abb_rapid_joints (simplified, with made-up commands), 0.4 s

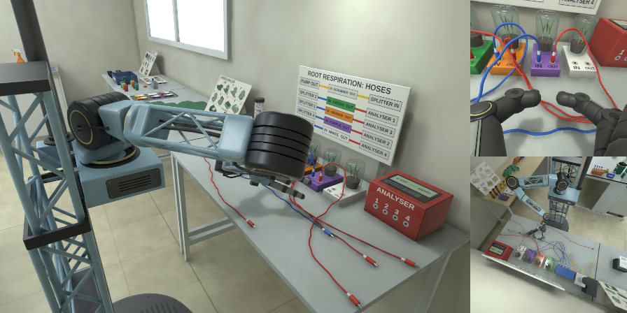R joints 63 84 54 140 -4 -77 20, 668 -69 88, 90 -10 -42, -9 -99 6, 22, tips 0 -24 158, 30 124 157, 0 22 160, -30 116 164. Torso joints 611. Base. Camera -23 -838 659, 46 78 -43, 86 -51 0
MoveAbsJ [63.5,83.8,54.4,140.1,-3.6,-76.8,20.2], v10, fine, tool0;
g_MoveTo 22.0;
Set_thumb [0.0,-23.7,157.7];
Set_index [30.3,124.5,157.0];
Set_middle [0.0,21.6,160.1];
Set_ring [-30.3,116.0,164.4];
Set_torso [610.9];
Set_base [0.0,0.0,0.0];

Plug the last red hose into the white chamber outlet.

MoveAbsJ [67.9,72.3,67.3,144.0,29.9,-65.6,11.6], v150, fine, tool0;
g_MoveTo 21.8;
Set_thumb [0.0,-23.4,157.8];
Set_index [30.3,124.6,156.8];
Set_middle [0.0,21.7,160.1];
Set_ring [-30.3,122.4,159.4];
Set_torso [608.3];
Set_base [-0.1,0.0,0.0];
